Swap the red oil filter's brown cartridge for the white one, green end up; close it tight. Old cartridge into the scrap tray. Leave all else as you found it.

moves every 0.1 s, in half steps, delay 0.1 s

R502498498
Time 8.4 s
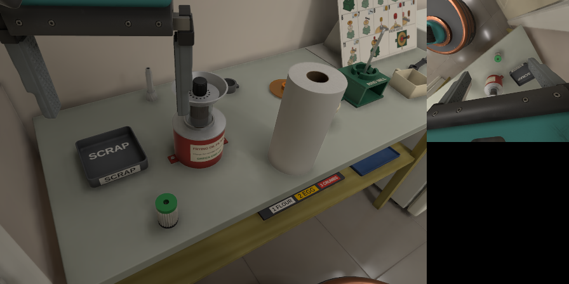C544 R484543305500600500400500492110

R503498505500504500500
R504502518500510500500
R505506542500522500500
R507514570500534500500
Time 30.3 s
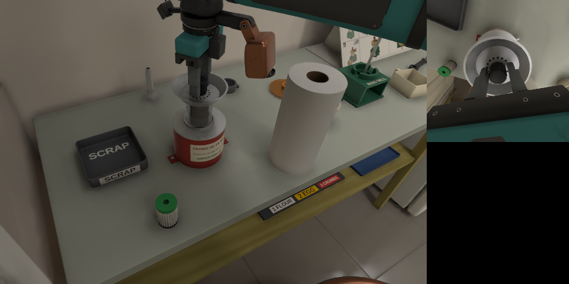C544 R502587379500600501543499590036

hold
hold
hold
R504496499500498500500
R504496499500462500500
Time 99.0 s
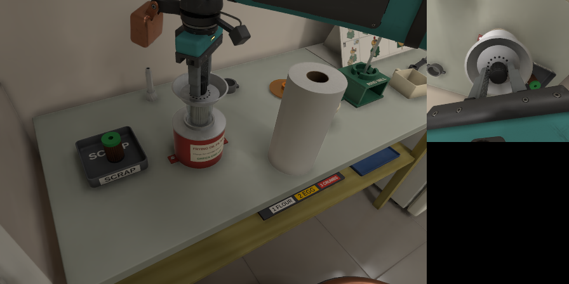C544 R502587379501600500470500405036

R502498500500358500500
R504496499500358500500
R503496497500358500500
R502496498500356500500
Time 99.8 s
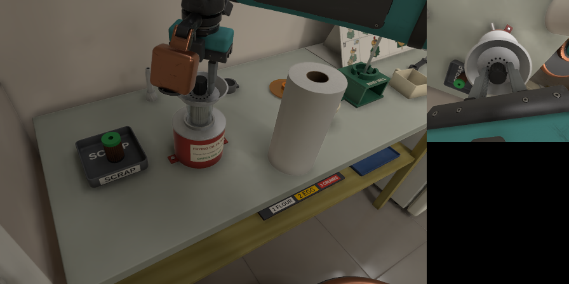C544 R502587379500600501598500480036

R502496498500358500500
R502498498500372500500
R502498498500414500500
R502498498
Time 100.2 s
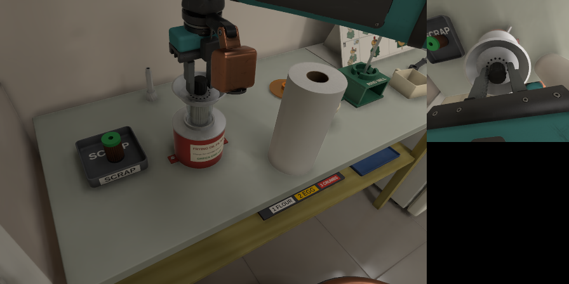C544 R502587379499600501587500549036

R502496498500486500500
R503496497500498500464
hold
R504498499
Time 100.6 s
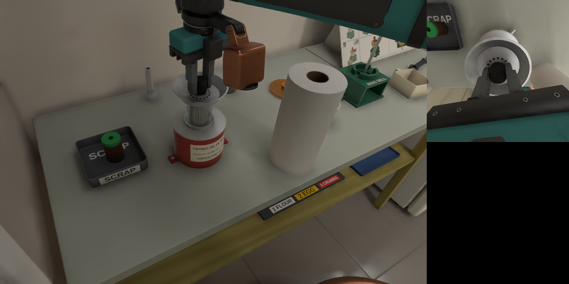C544 R502587379499600500576500565028

hold
R504498499500514500500
R504498499500556500500
R504498499500600500500
R504498499500630500500
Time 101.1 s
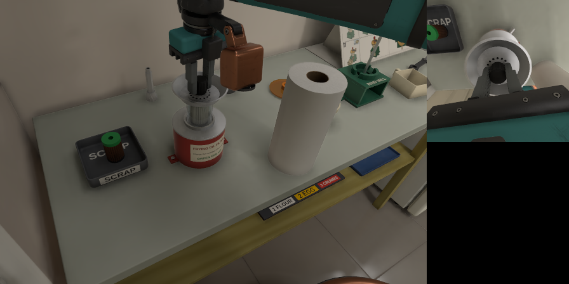C544 R502587379499600500582500557027

R504498499500640500500
R504498499500642500500
R504498499500644500500
R504498499500644500500
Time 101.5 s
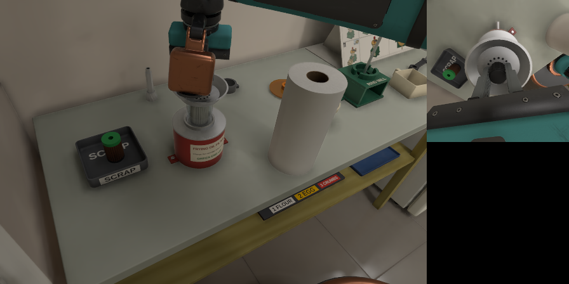C544 R502587379500600501600500494027

R504498499500644500500
R504498499500644500500
R502498500500644500500
R502498500500644500500
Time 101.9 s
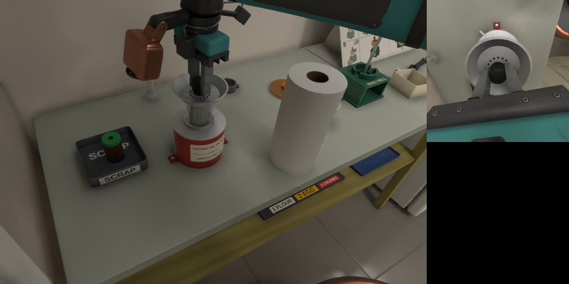C544 R502587379501600500554500416027

R502498500500644500500
R502498500500644500500
R502498500500644500500
R502498500500644500500
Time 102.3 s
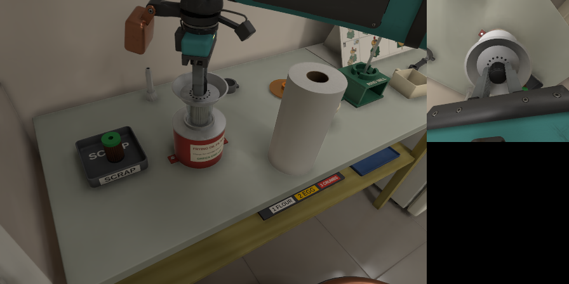C544 R502587379501600500474500404027

R502498502500644500500
R502498502500644500500
R502498502500644500500
R502498502500642500500
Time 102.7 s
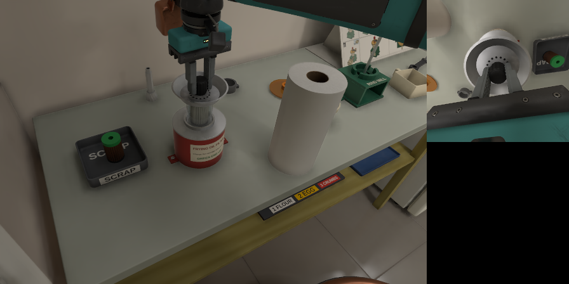C544 R502587379500600499411500455027

R502498502502642500500
R502498502502642500500
R502498502502644500500
R504498501502644500500
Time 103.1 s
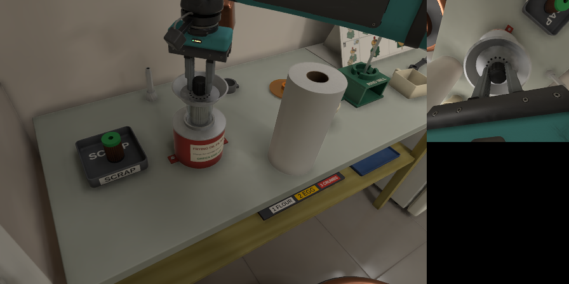C544 R502587379500600499407500536027

R504498501502644500500
R504498501500644500500
R504498501500644500500
R504498501500644500500
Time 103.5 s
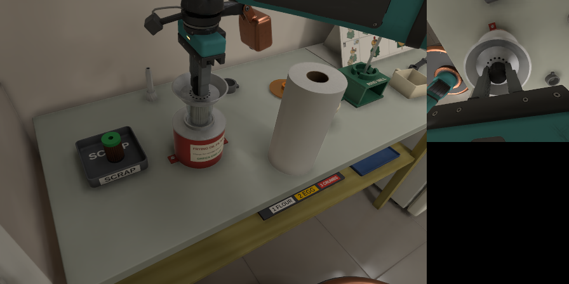C544 R502587379499600499465500594027

R504498501500628500500
R504498501500586500500
R504498501500544500500
hold
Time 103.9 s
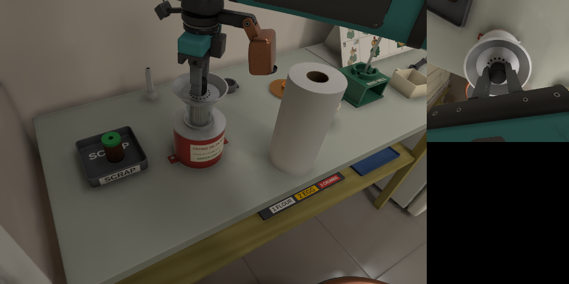C544 R502587379499600500537500593027

hold
hold
R502498498
hold
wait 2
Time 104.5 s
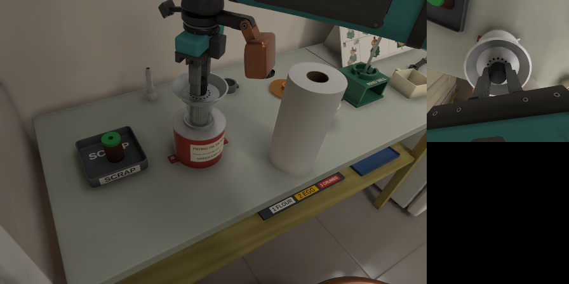C544 R502587379499600500543500590027

hold
R504498499500500500510
R504498499500500500509
hold
R502496498
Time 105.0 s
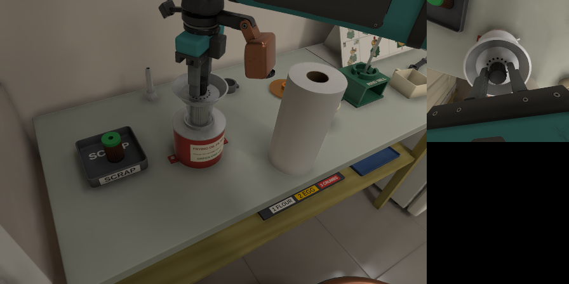C544 R502587379499600500543500590036

R502496498500476500500
R504496499500434500500
R504498499500394500500
R504498499502370500500
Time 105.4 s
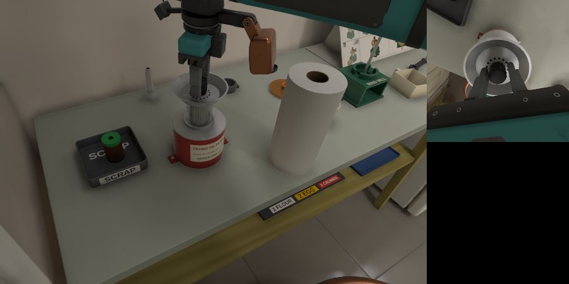C544 R502587379499600500523501597036

R502498498502362500500
R502496498502358500500
R502496498500358500500
R503496497500358500500
